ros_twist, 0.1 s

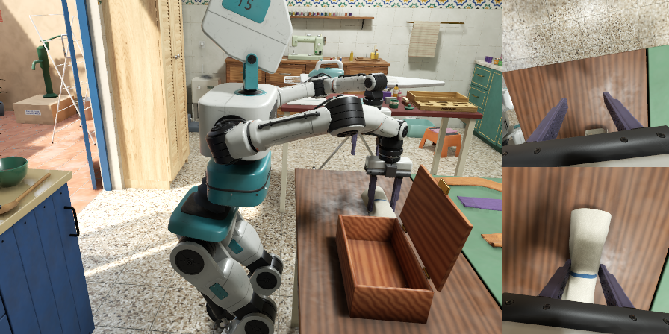R 505 -41 29, 0 0 -100, 100 6 0, 57. L 470 219 117, -1 0 -100, 100 6 -1, 77. Base. Camera 271 -1175 620, -15 91 -39, 99 17 1

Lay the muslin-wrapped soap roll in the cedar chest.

right_twist: {linear: {x: 0.000, y: 0.000, z: 0.000}, angular: {x: 0.00, y: 0.00, z: 0.00}}
right_gripper: {position: 0.050}
left_twist: {linear: {x: 0.000, y: 0.000, z: 0.000}, angular: {x: 0.00, y: 0.00, z: 0.00}}
left_gripper: {position: 0.077}
cmd_vel: {linear: {x: 0.000, y: 0.000}, angular: {z: 0.00}}
